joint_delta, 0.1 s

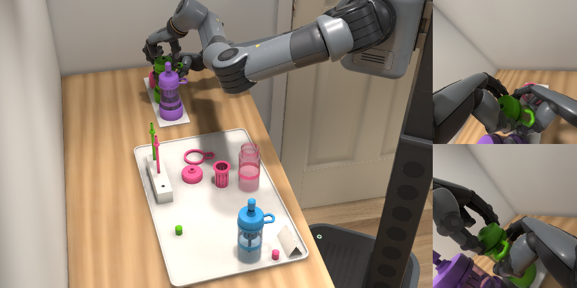R joints 22 12 -36 72 41 -5 63, 669 39 89, 24 94 -25, 97 -25 0, 50, tips 16 11 124, 26 77 125, 6 78 125, -14 43 56. L joints 59 37 -70 89 34 -65 68, 668 39 149, 0 0 -100, -100 7 0, 50, tips 16 -11 124, 26 -77 125, 6 -78 125, -13 -42 57. Torso joints 771. Camera -85 1511 1183, 28 -72 -64, -93 -37 0

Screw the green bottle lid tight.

R501501499500501501500485t503531495i500487498m499485496r500500500 L504525496509545566399485t501483498i499509499m500509498r500500500
